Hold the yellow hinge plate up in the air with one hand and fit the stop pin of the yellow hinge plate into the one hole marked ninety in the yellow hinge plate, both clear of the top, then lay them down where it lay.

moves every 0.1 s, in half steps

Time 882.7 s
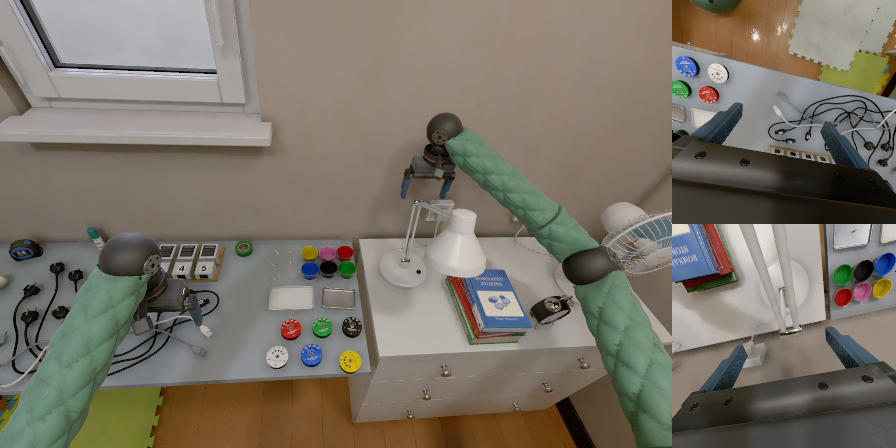C545 R576656435500600500400500491110e673652372 L424668332500600500400500491110e403668220

R502496497 L502496497
L502494497
R502492497e484496501 L502490497e499484504
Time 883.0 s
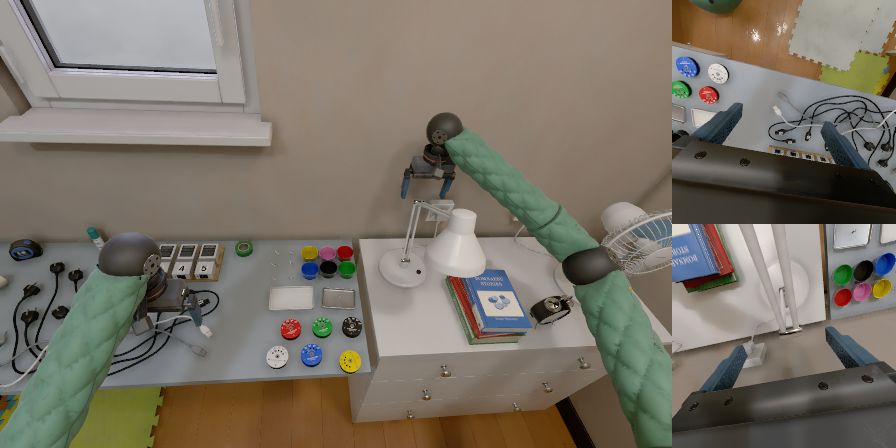C545 R576655435500600500400500491110e673652372 L424668332500600500400500491110e403668220

R504484498e484488501 L503482500e499476504
R504476498e484480501 L504476498e499470504
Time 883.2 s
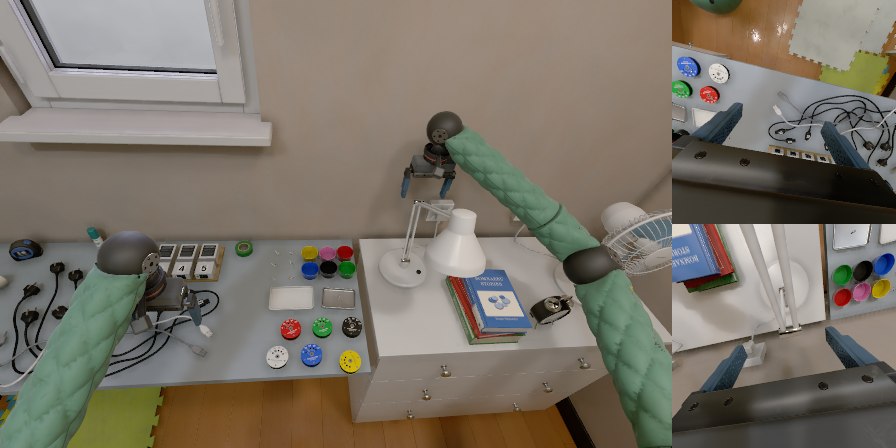C545 R576654435500600500400500491110e673651372 L424667332500600500400500492110e403666220

R502470497e484476501 L504470498e500466507
R501464498e483470503 L502464497e500462507
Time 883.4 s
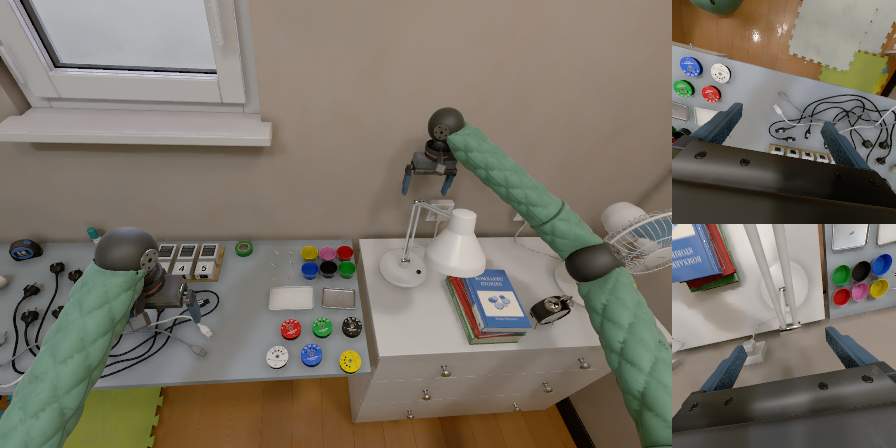C545 R576651435500600500400500491110e673648372 L424664332500600500400500492110e403664220

R501458498e483464503 L501456498e500454507
R502452497e484458501 L501452498e500448507
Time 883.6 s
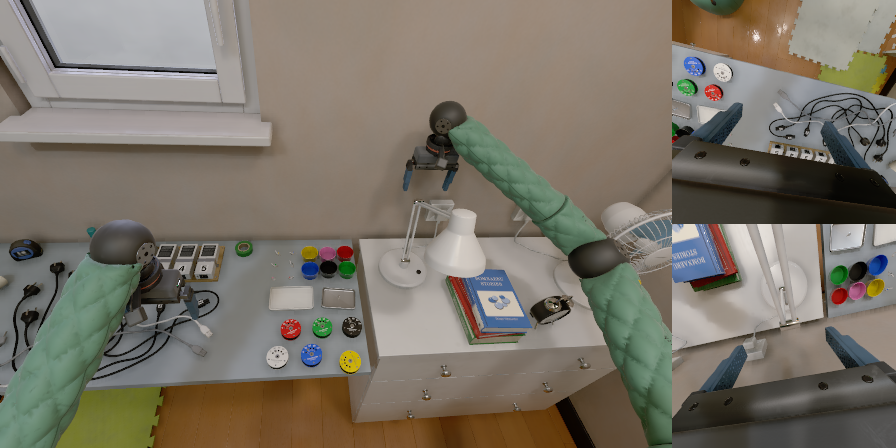C545 R576647436500600500400500491110e673644372 L424659332500600500400500491110e403660220

R502448497e484456501 L504448498e500444507
R504446498e482454502 L504446498e500444507
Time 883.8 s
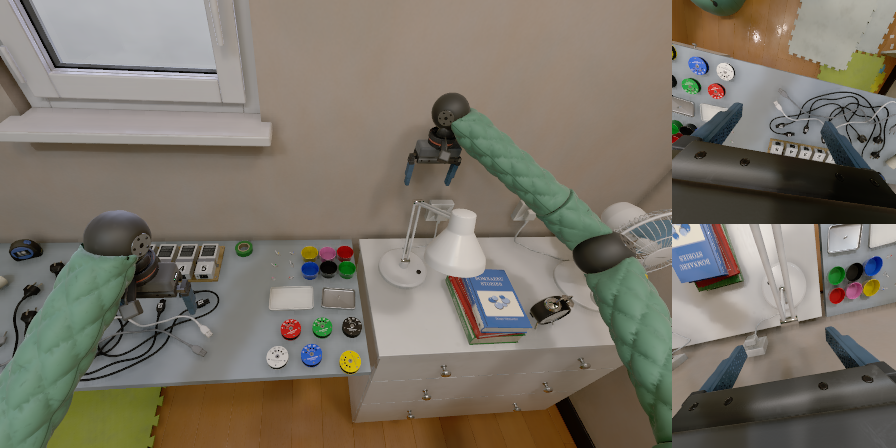C545 R576642435500600500400500491110e673639372 L424654332500600500400500491110e403655220

R504448498e483454500 L504446498e500444507
R502458497e484464501 L502458497e499452504
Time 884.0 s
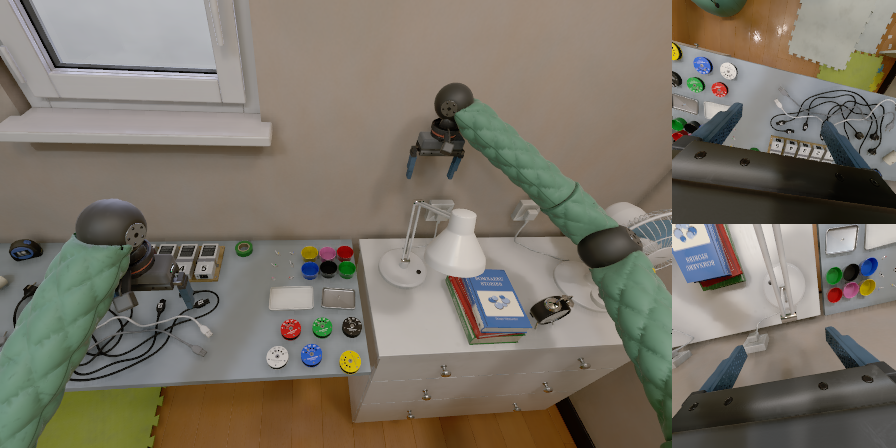C545 R576636435500600500400500491110e673634372 L424649332500600500400500491110e403650221

R502458497e484464501 L501458498e499452504
R501456498e484458501 L501452498e500448507
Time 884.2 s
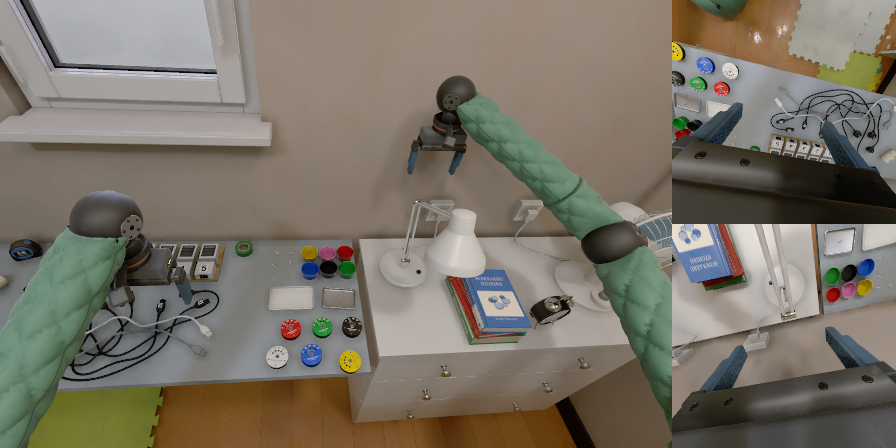C545 R576632435500600500400500491110e673630372 L424644332500600500400500492110e403645221

R504456498e484458501 L504454498e499448504
R504454498e484458501 L504454498e499446504
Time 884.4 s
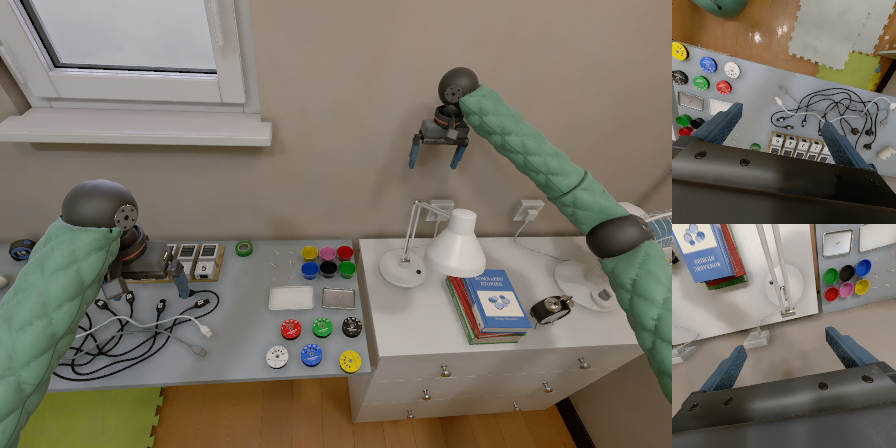C545 R576628436500600500400500491110e673625372 L424640332500600500400500491110e403641221

R502452497e482458502 L504454498e499446504
R502452497e482458502 L502450497e500446507
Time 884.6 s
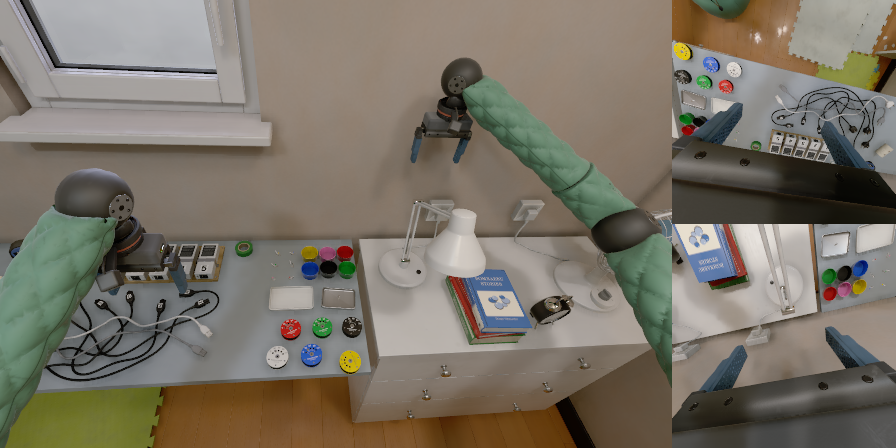C545 R576622436500600500400500491110e673620372 L424635332500600500400500491110e403636220

R502454497e482458502 L502452497e500448507
R502456497e484458501 L504454498e500448507
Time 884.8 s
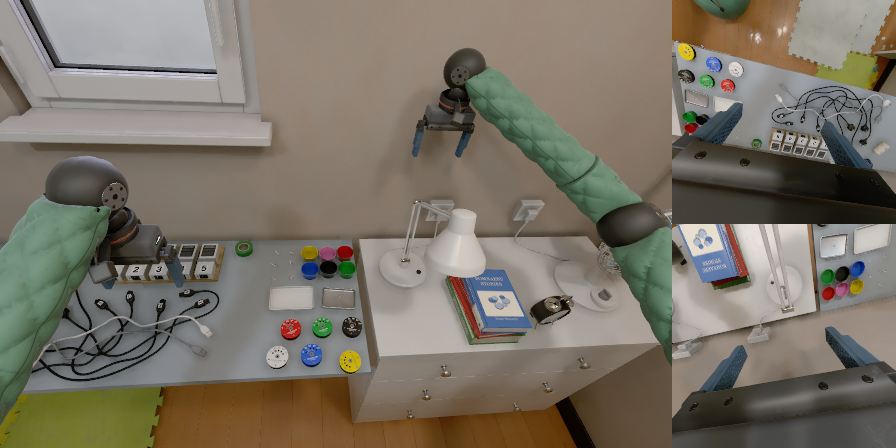C545 R576618435500600500400500491110e673615372 L424630332500600500400500491110e403631221

R502454497e483458500 L504454498e500446507
R504458498e482462502 L502456497e499450504
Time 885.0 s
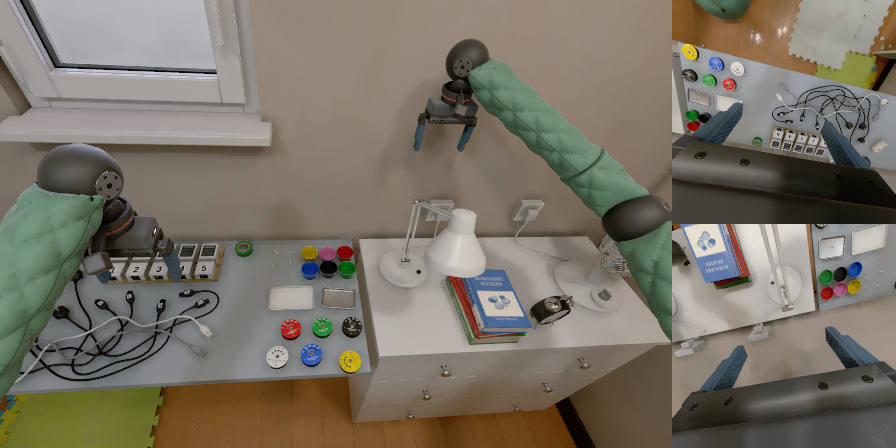C545 R576613435500600500400500491110e673610372 L424625332500600500400500491110e403626221

R504460498e482466502 L502460497e500454507
R502462497e482466502 L503460500e500454507
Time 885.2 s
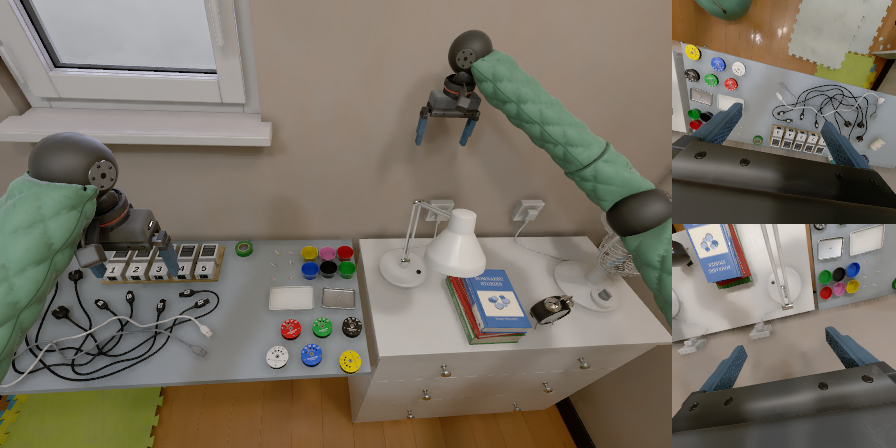C545 R576609436500600500400500491110e673607372 L424622332500600500400500492110e403623220

R502460497e482464502 L504460498e500452507
R504458498e482462502 L504460498e500452507
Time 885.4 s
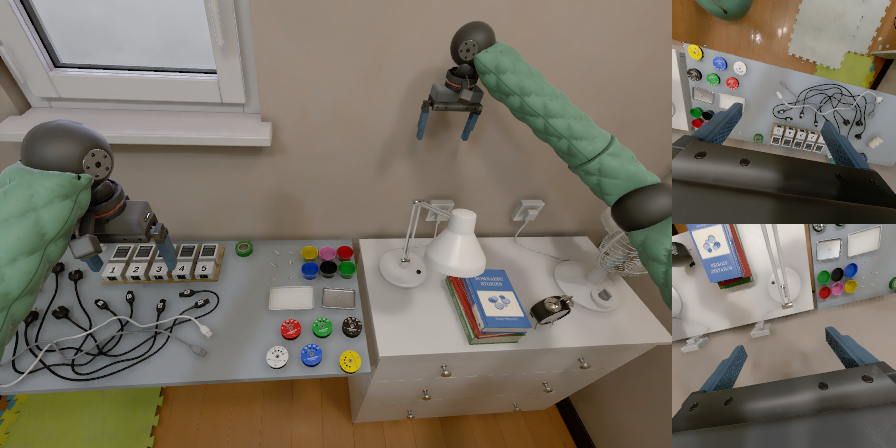C545 R576605435500600500400500491110e673603372 L424618332500600500400500491110e403619221

R504456498e482460502 L502454497e500450507
R502458497e482462502 L502456497e500450507
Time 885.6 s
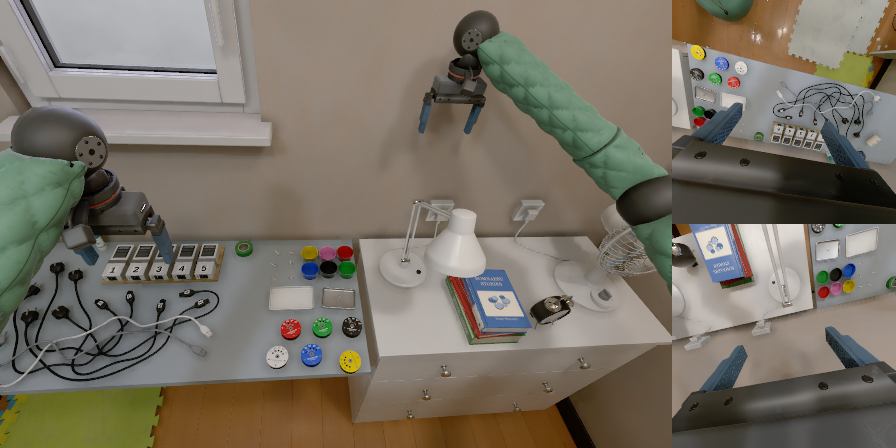C545 R576601436500600500400500491110e673598372 L424613332500600500400500491110e403614221

R502454497e482460502 L504454498e500446507
R502454497e482458502 L504454498e499444504
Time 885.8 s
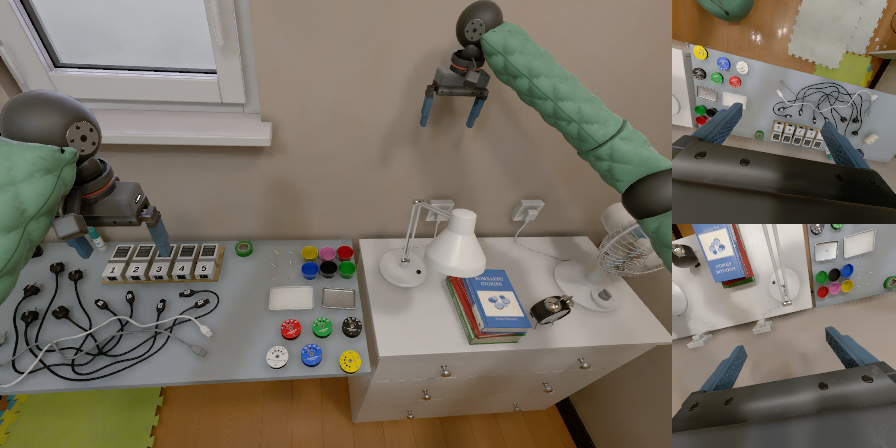C545 R576596436500600500400500491110e673594372 L424609332500600500400500491110e403610221

R502456497e482458502 L502454497e499444504
R502450497e482454502 L502450497e500442507
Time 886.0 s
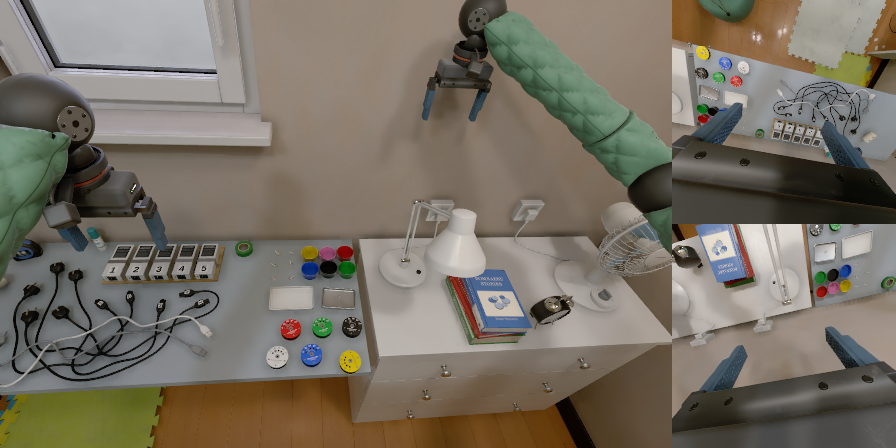C545 R576592436500600500400500491110e673589372 L424604332500600500400500491110e403605220

R502448497e482452502 L504448498e500442507
R504452498e482456502 L504450498e500442507
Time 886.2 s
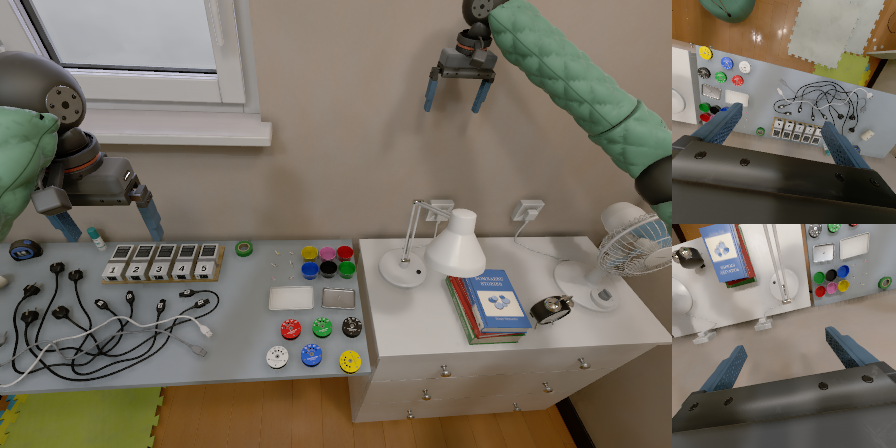C545 R576586436500600500400500491110e673584372 L424599332500600500400500491110e403600221

R504452498e482456502 L504450498e500442507
R502452497e482456502 L504452498e500444507
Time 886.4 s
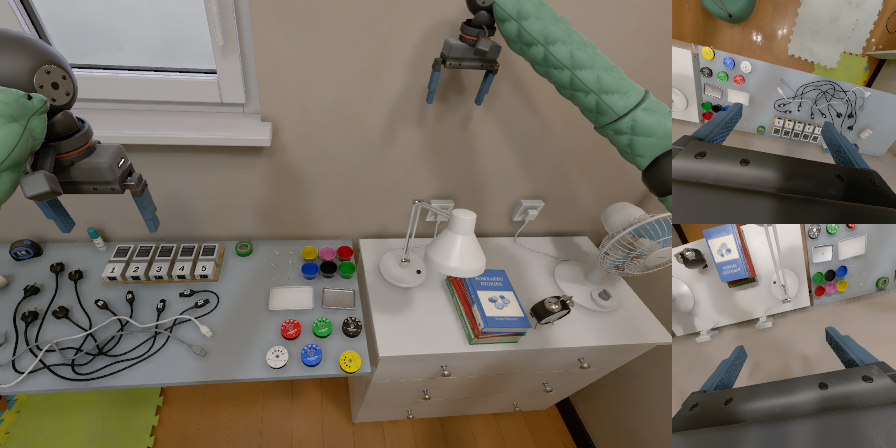C545 R576581436500600500400500491110e673579372 L424594332500600500400500491110e403595221

R502454497e482456502 L503454495e499444504
R502450497e482454502 L502450497e499440504
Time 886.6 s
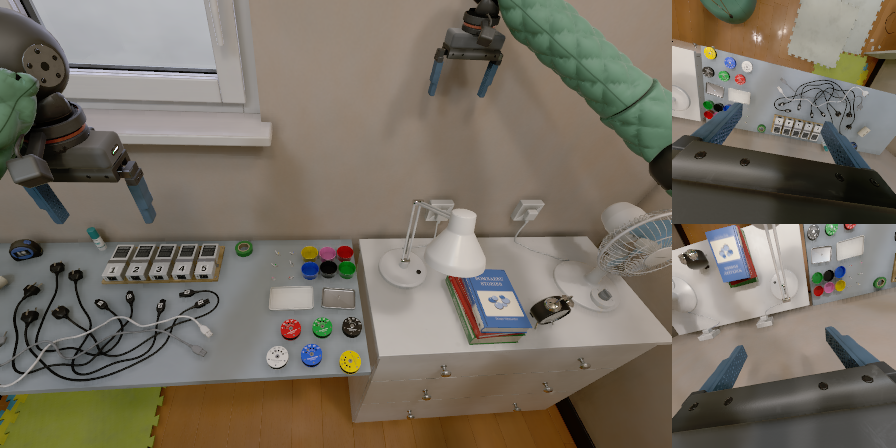C545 R576577436500600500400500491110e673574372 L424589332500600500400500491110e403590220

R503448495e480452501 L504448498e500440507
R505458496e482462502 L505456496e500450507
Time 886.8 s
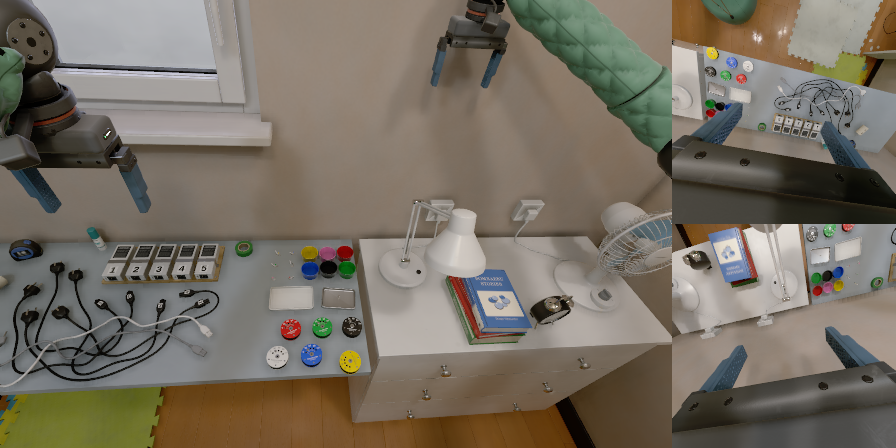C545 R576571435500600500400500491110e673569372 L424584332500600500400500492110e403585220

R504460498e480464501 L504458498e500450507
R504460498e479462502 L503456500e500448507
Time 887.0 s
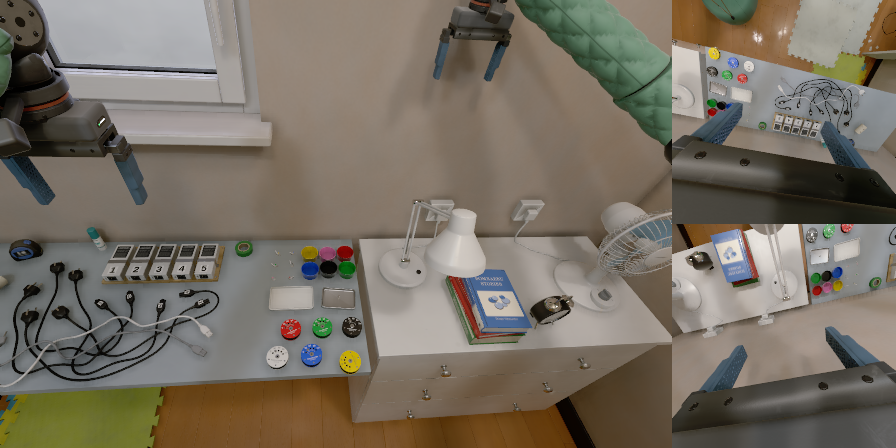C545 R576567436500600500400500491110e673565372 L424580332500600500400500491110e403581220

R502460497e479464502 L502462497e500452507
R502460497e482462502 L503460495e500450507
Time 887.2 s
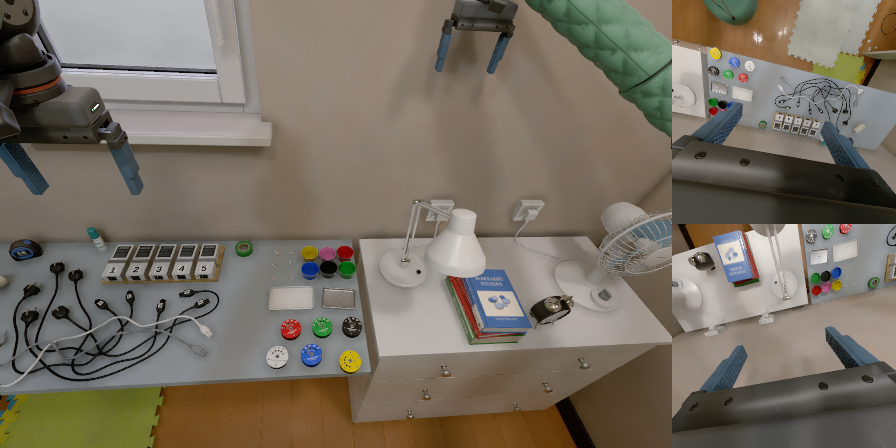C545 R576564436500600500400500491110e673561372 L424576332500600500400500491110e403577220

R502460497e482460502 L505460496e499446504
R505468496e483468503 L505468496e498454506
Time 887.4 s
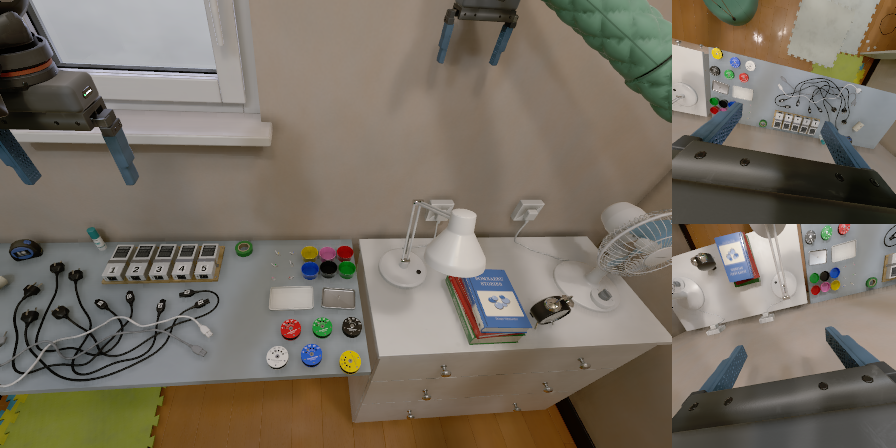C545 R576559436500600500400500491110e673557372 L424572332500600500400500491110e403573220

R503474495e479476502 L502472497e497462508
R502482497e476482503 L502478497e497468508
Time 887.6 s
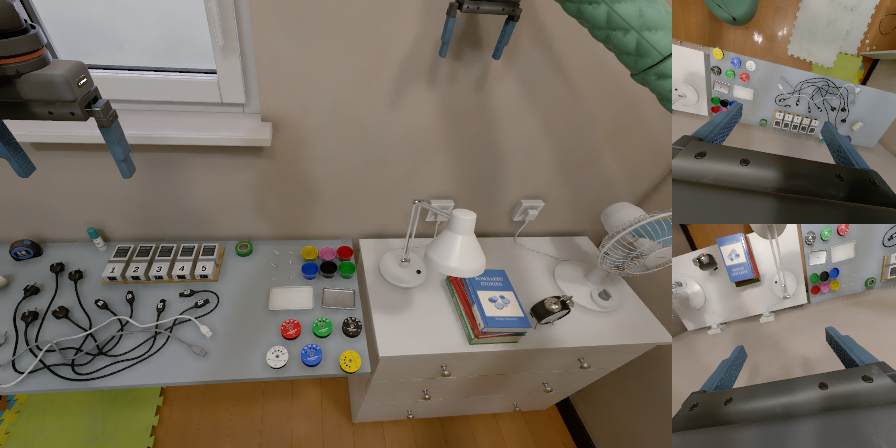C545 R576557435500600500400500491110e674554372 L424569332500600500400500491110e403570220

R502488497e480490501 L504488498
hold
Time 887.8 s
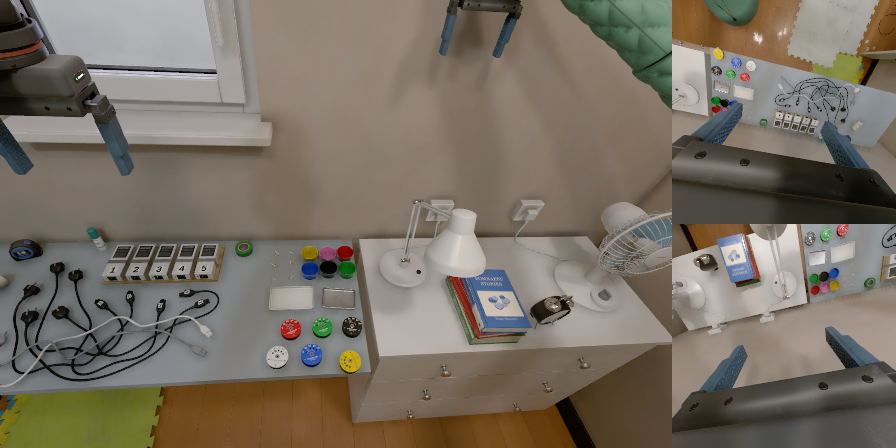C545 R576556435500600500400500491110e674553372 L424568332500600500400500492110e403569220

hold
R504496498
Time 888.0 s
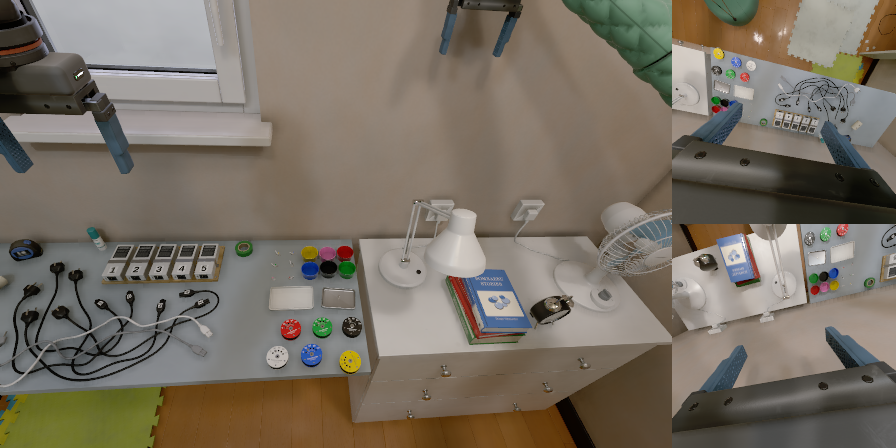C545 R576556436500600500400500491110e674553372 L424568332500600500400500491110e403569220

hold
hold
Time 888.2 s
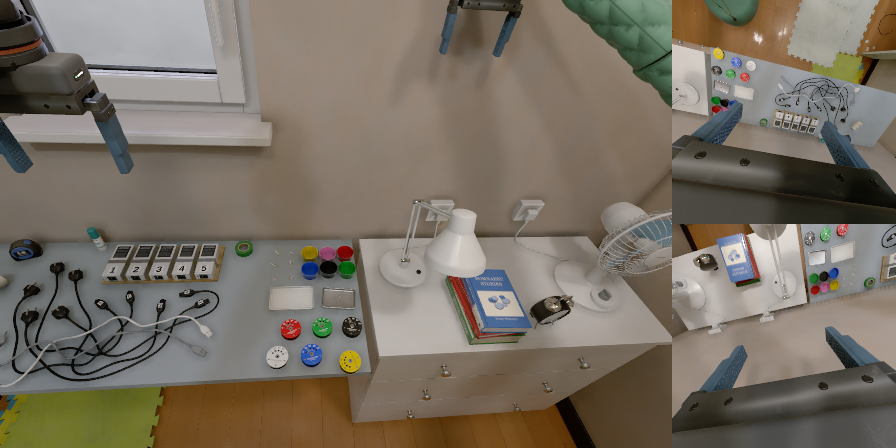C545 R576556436500600500400500491110e674552372 L424568332500600500400500491110e403569220

R501506474503496502500e503498500 L512518489501508498500
R499518453509492504500e529492496 L523544482502516497500
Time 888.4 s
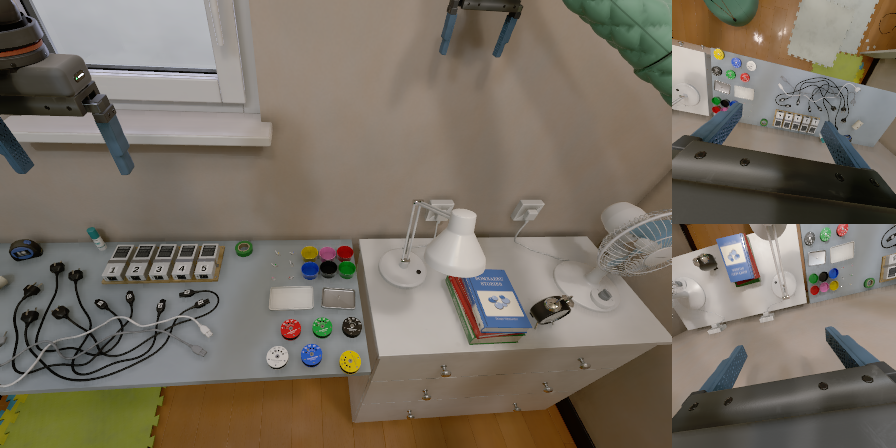C545 R576557434500600501400500490110e676552371 L425570332500600500400500494110e403570219

R498530430513490506500e553480491 L532570471503526495500
R493538412514488508500e558468487 L538588466503534492496
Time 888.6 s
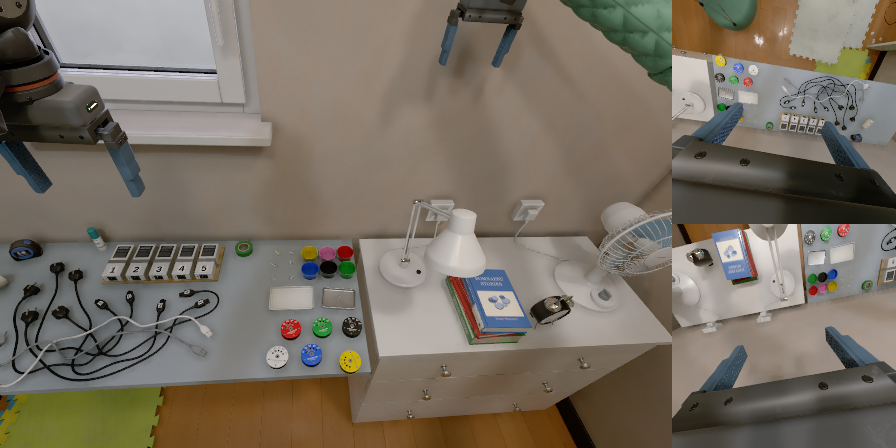C545 R575559430499600504401499488110e683550370 L427575330502600501400502499110e403576216

R488548399516484509500e551492489 L543604462504538491500
R483554395518482510500e538524495 L543608462504540491494
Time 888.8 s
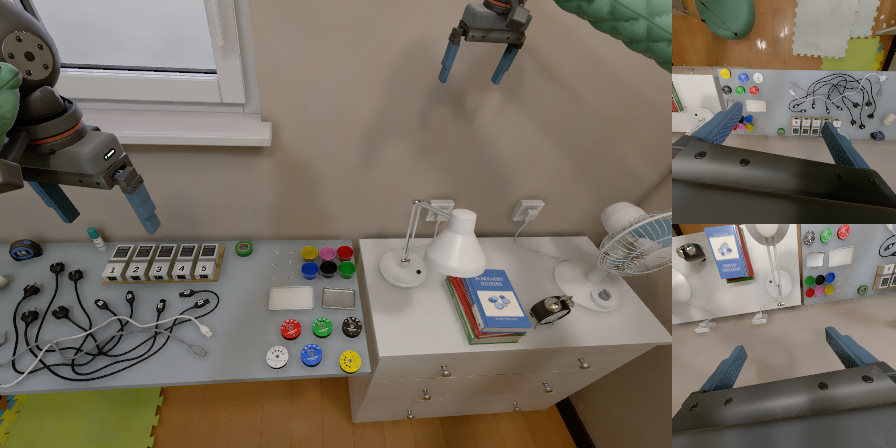C545 R574565417495599512402497481110e691548368 L432589325506600502402505517109e405585210

R478562395518482510500e528542498 L545618463504542491500
R477562396519482508497e520544499 L547618464505542489500
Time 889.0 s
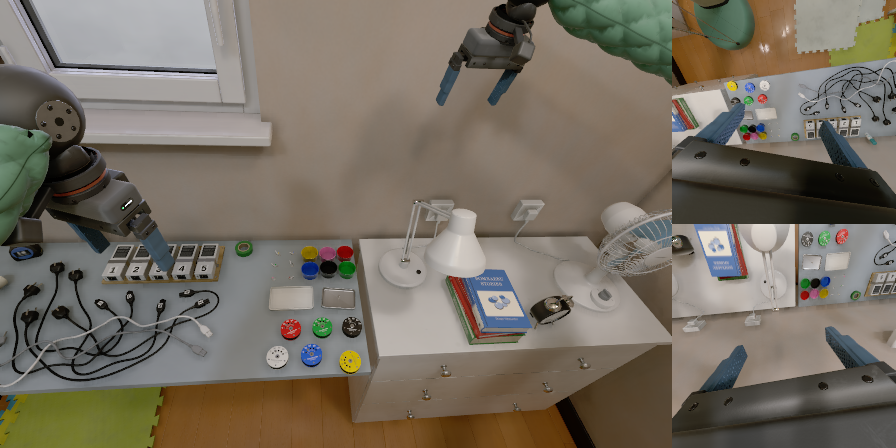C545 R571572405491598519404496474110e695552367 L436602321509600502406508532104e408594205

R478564399517482507500e512544501 L547616464505540489500
R478564399518482510500e504542501 L546614466504540491495
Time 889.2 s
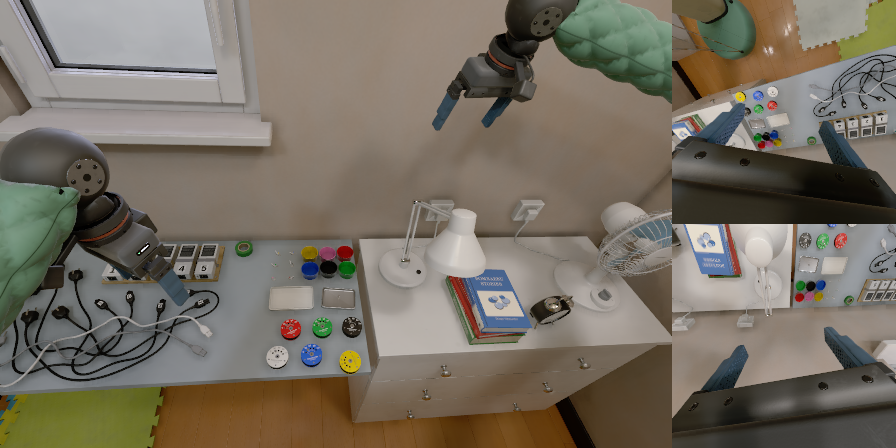C545 R568579395487596525406495467107e698556367 L441615317514599502412511547104e411602199

R476568398518482510500e499544502 L547616467504542491500
R475566400518482510500 L548616470504542491496
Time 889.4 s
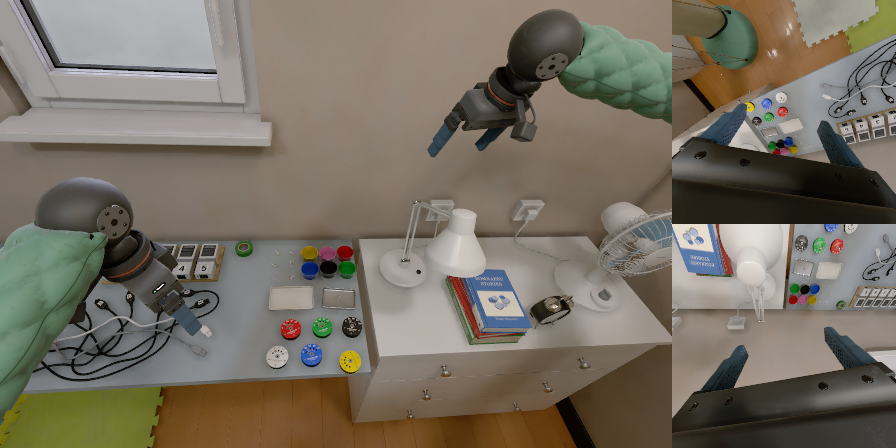C545 R565587384482593531408495461107e699560367 L446628314518598501421514560099e414608194

R473568403518482510500 L547616472504540491500e521528470
R473570406519482508497 L546616476505540489496e516516477
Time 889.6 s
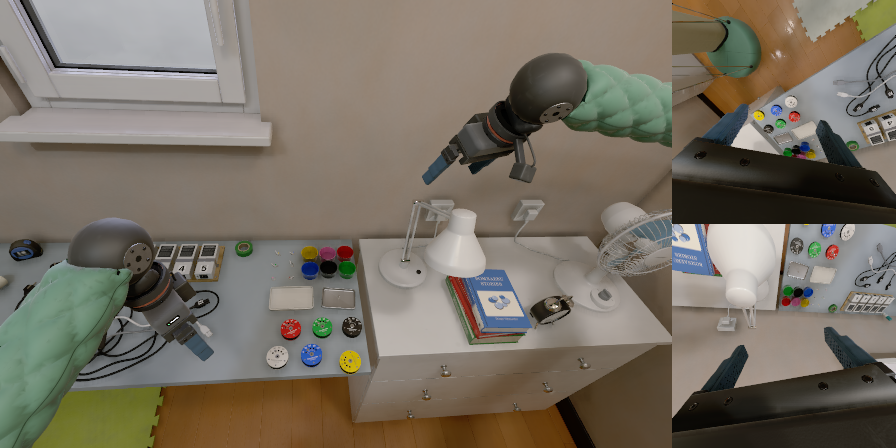C545 R562595374476590536411495454107e699564367 L451641311521598499432515572095e417613189

R473576406519482508500 L548620480505542489500e509508487
R472578410519482508500 L548618487506542492495
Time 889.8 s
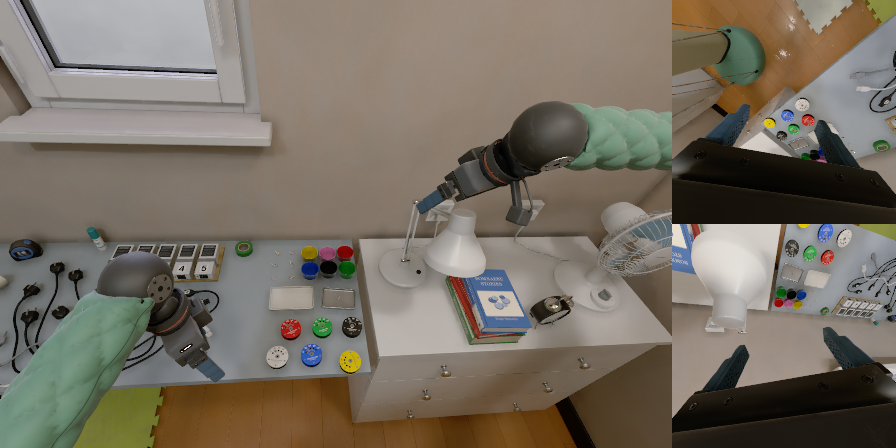C545 R558603364471587541415496448104e697569368 L456655309525597497445517582091e418614187

R472580415519482508500 L550614498506540492500
R473582420516482509500 L552610509504538491492
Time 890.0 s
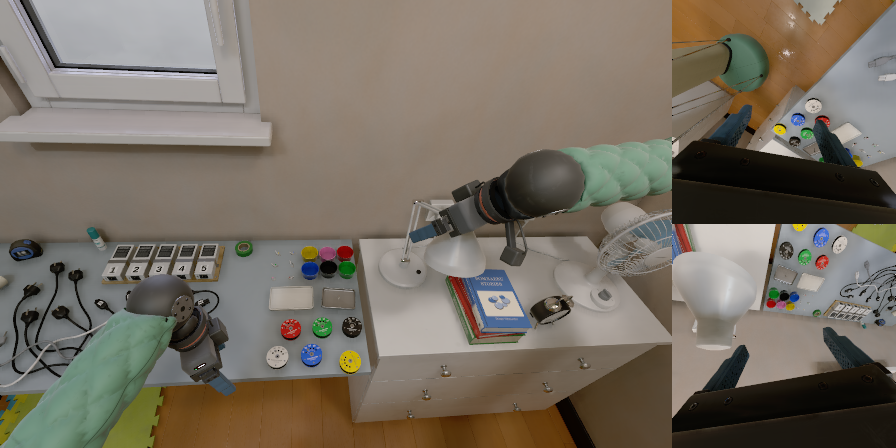C545 R555612355466583545418498443104e693575368 L461668309528596495459517590086e418614188

R479574432513486506500 L548590519506534492500
R485560448511490505500e470544501 L543564525505528493500
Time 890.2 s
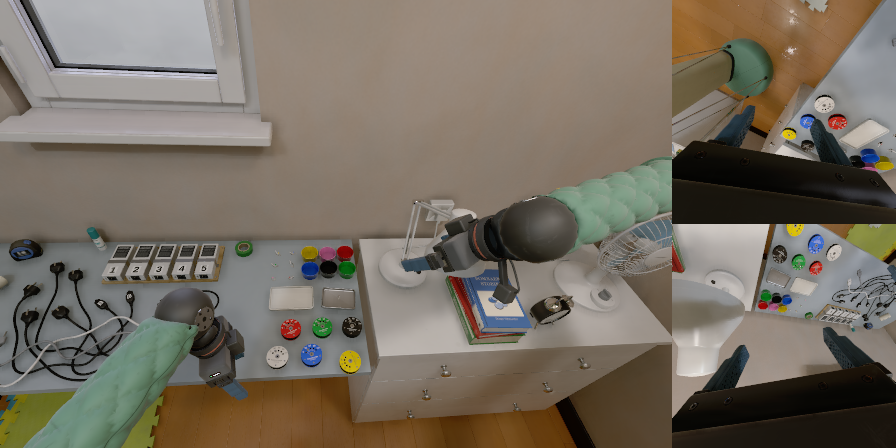C545 R552621347462580547422499438104e690583368 L466679311530595492472516595078e416613194

R488554455509492504497 L541552529503524495492e466466584
R491550457505494503500 L539542532503522495500e471470587
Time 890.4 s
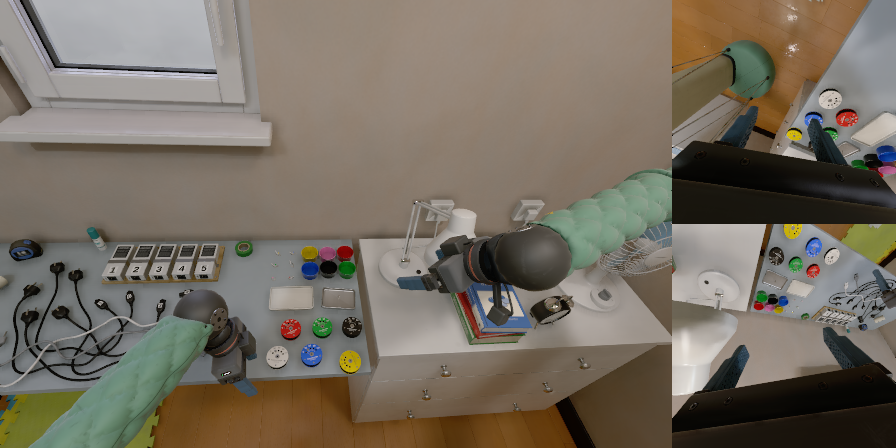C545 R550627343459577549424500435104e687586369 L471686314531594490482516597070e413611202

R494546467 L530528533503518495500e498526562
R495542472 L529518535503516495500e528588537
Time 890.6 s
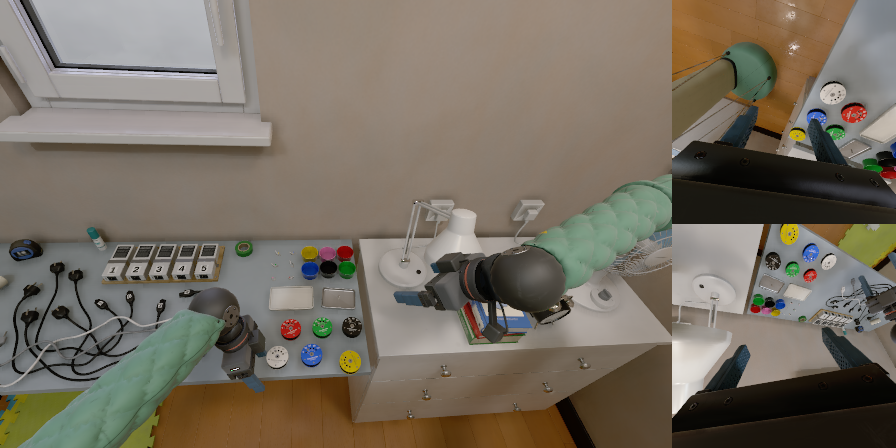C545 R549632339458577548424500435101e685590368 L474690317532594489489516598070e412611208

R493542471 L532516534502516497500e544614531
R494540474502500501500 L534516536502516497493e544602538
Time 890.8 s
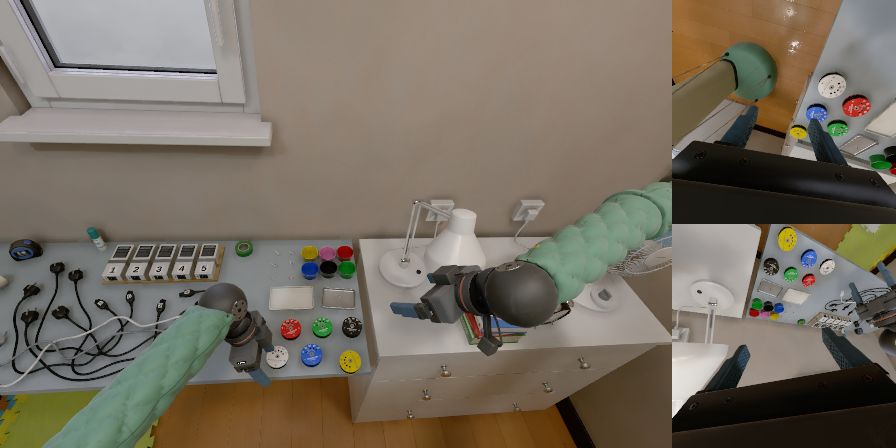C545 R548636337458577548424500435101e682594368 L476691320533594488494515599070e416622211

R494554474 L540516547503520495500e548604553
R492568473 L544512562503524495500e548596575
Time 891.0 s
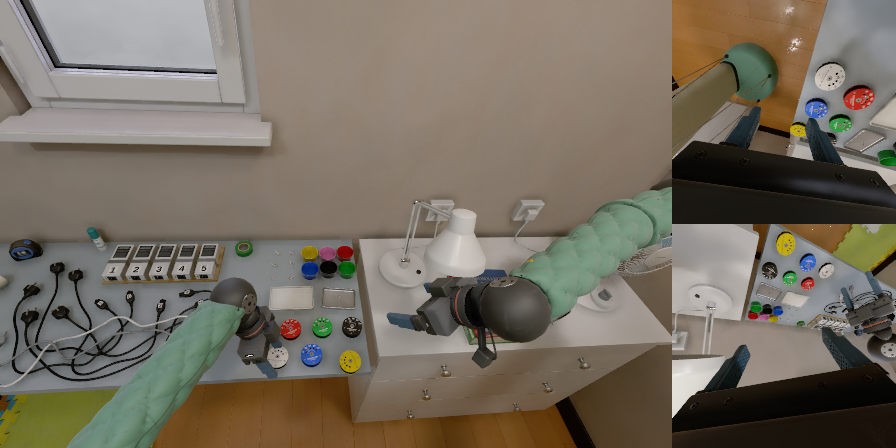C545 R547643334458576549424500435101e681599367 L481694326534593486503514599063e421632215

R492578470 L551510574505528493494e545584592
R489588473 L554506584505532493500e546572605
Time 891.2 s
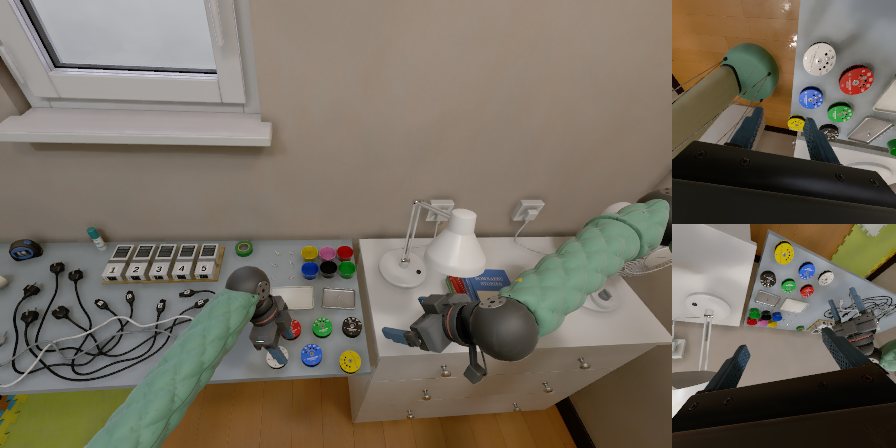C545 R546651331458576549424500435101e678605366 L487696334534592483514513598057e426641225

R490598476 L559506587505534493500
R488606482500500500497e486564478 L561502594506536492494
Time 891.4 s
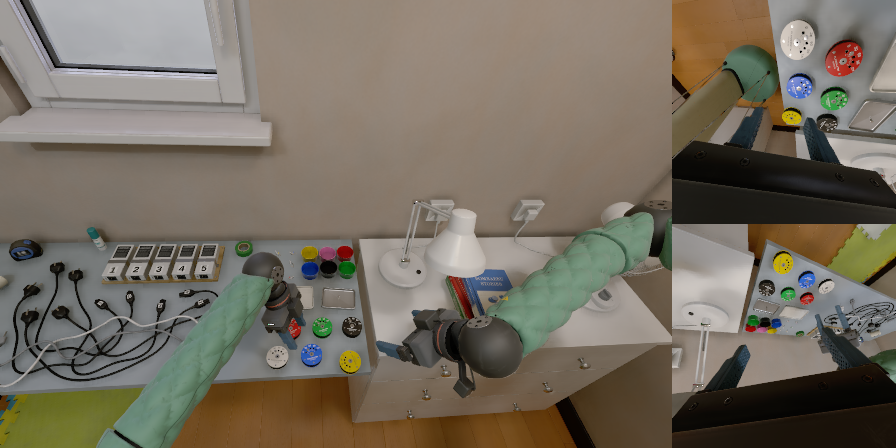C545 R545659329458576549424500435101e676613364 L491697341535592481524512596057e431648236

R486616488e487562476 L567502603506538492500
R482618502500500500496e488560475 L568506608506540492494
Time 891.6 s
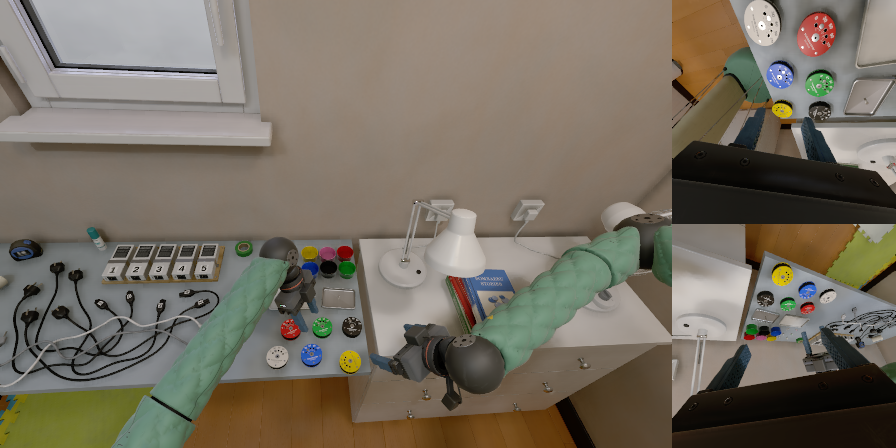C545 R542675328458576549424500435098e675620361 L500697355534591476541508591051e437654250

R477614516e487554476 L567512607504540491500
R463610528500498500497e478546480 L565520606505540489494
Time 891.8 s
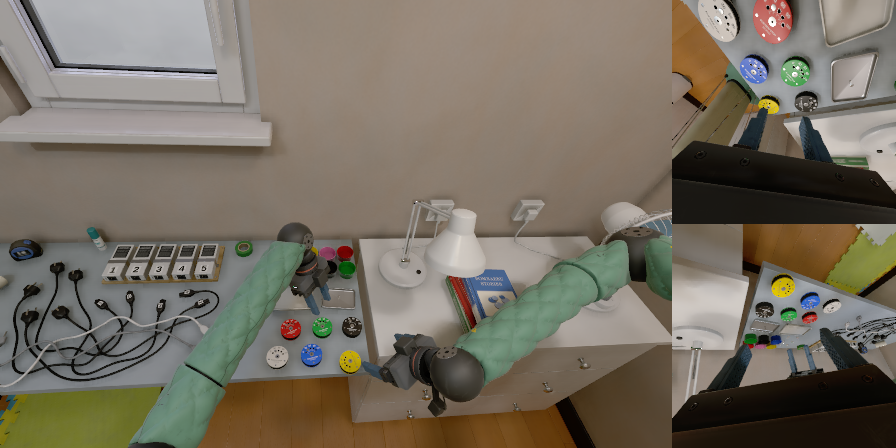C545 R540688330458576549424500435096e673626358 L507699367534590472555505583045e445657264

R450598541e464536485 L561532601506536492500
R450588541e461532485 L554546587506528495494e562498607
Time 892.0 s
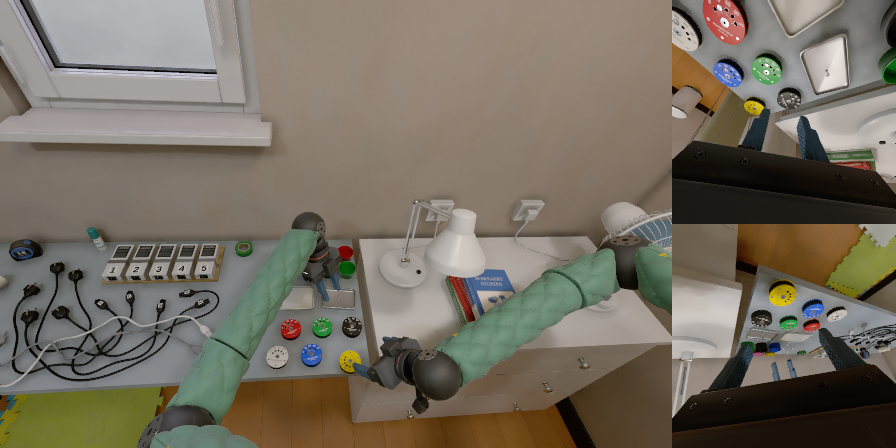C545 R534700334458576549425500434093e670630356 L514703379533589468566502575039e453659276

R462584530e468534483 L545560568e544490587
R480570515500500500497e480530484 L525560542e536496554
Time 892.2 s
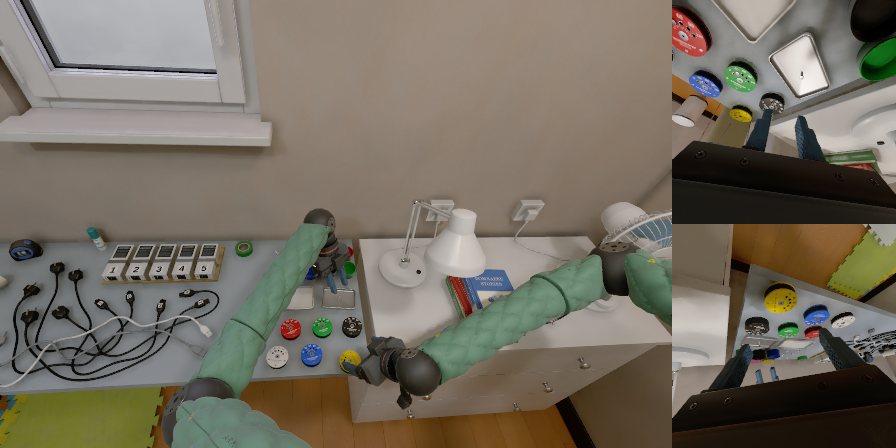C545 R531707337458576549425500434093e666634354 L518707385532589467571500570033e458658285

R492556504e489526485 L513552519502498501500
R499534502e494516491 L505536506502498501497
